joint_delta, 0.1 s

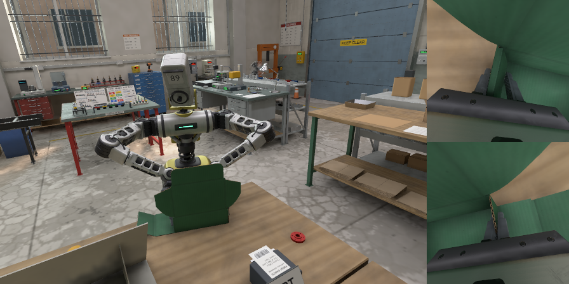R joints 94 29 -127 115 -142 62 -72, 462 -112 850, 56 1 -83, 2 -100 0, 2. L joints 91 30 -120 113 -134 66 -78, 449 111 846, 47 3 -88, 3 -100 -1, 32. Torso joints 419. Base. Camera 1390 -75 1541, -93 16 -34, 19 98 -5

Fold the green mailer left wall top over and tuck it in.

R502498501499502499497498 L488522485510448484516494 T499 B500500500
